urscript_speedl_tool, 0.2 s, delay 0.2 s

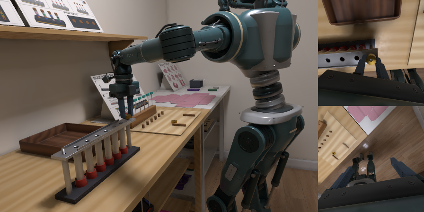R 378 -46 1398, 0 100 0, 80 0 60, 110. L -134 226 861, 0 100 -1, 67 1 74, 28. Base. Camera 377, -1 23 97, 100 5 0

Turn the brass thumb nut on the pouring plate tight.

speedl(in_tool([0.000, 0.000, 0.000, 0.00, 0.00, 0.00]), a=5) # right
rq_move(0) # right
speedl(in_tool([-0.001, -0.002, 0.000, -0.02, 0.02, -1.97]), a=5) # left
rq_move(157) # left
set_base([0.000, 0.000, 0.00])
